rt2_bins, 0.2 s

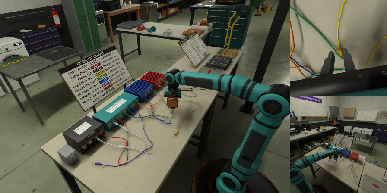R 505 -250 55, 1 0 -100, -99 -10 -1, 22. Base. Camera 362 739 815, 27 -78 -57, -96 -29 -5

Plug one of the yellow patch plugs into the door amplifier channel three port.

0 128 128 126 128 129 128 204 128 128 128
